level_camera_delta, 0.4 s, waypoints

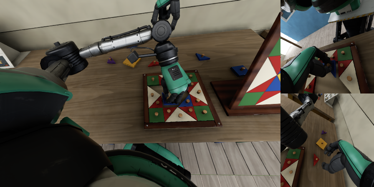R 75 197 411, 1 100 0, -92 1 39, 28, tips 15 25 124, 24 68 125, 6 69 125, -10 40 66, -22 39 60. L 77 333 177, 1 100 -2, -42 2 91, 5, tips 15 -34 124, 24 -54 126, 7 -55 126, -10 -43 57, -22 -41 52. Base. Head 30 48. Camera 401, -9 85 52, 99 11 0

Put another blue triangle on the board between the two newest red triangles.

R500500500t500500500i500501500m500500500r500500500l500500500 L500519500500502499495t500493498i499504499m500504498r500500500l500500500 B500500500
